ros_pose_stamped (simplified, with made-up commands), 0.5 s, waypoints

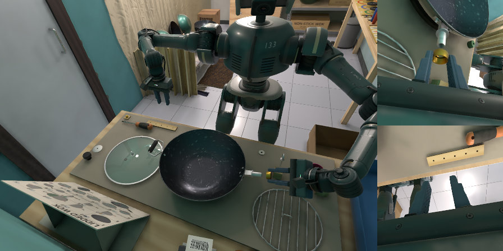R 329 -351 184, 0 0 -100, 2 -100 0, 34. L 520 168 116, -20 -78 -59, -86 -15 49, 26. Base. Camera 954 110 748, -63 -35 -69, -39 91 -10
right_pose: {position: {x: 0.3286, y: -0.3505, z: 0.1836}, orientation: {x: -1.000, y: -0.011, z: -0.001, w: 0.001}}
right_gripper: {position: 0.0340}
left_pose: {position: {x: 0.5195, y: 0.1678, z: 0.1163}, orientation: {x: 0.744, y: -0.492, z: 0.146, w: 0.428}}
left_gripper: {position: 0.0261}
base: {forward: 0.0000, left: 0.0000, turn_left: 0.000}

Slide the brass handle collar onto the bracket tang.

right_pose: {position: {x: 0.3285, y: -0.3505, z: 0.1836}, orientation: {x: -1.000, y: -0.011, z: -0.001, w: 0.001}}
left_pose: {position: {x: 0.5229, y: 0.1534, z: 0.1145}, orientation: {x: 0.743, y: -0.494, z: 0.145, w: 0.427}}
left_gripper: {position: 0.0233}
base: {forward: 0.0000, left: -0.0001, turn_left: 0.000}
